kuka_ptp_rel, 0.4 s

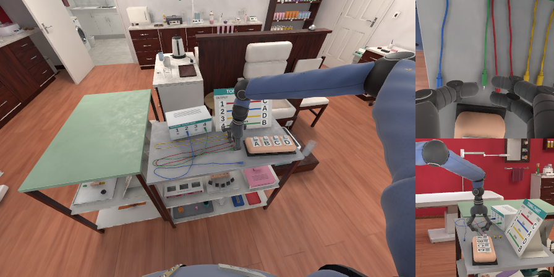R joints 95 34 -112 102 -69 -2 149, 762 -169 54, 4 1 -100, 99 14 4, 19, tips 0 -22 158, 15 20 160, -15 20 160. Torso joints 778. Base. Camera 139 -7 746, 70 -1 -71, -2 -100 0

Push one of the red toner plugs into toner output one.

PTP_REL {A1 -2.95, A2 0.20, A3 -0.78, A4 0.50, A5 3.64, A6 -5.32, A7 -1.21}
GRIP(18.4)
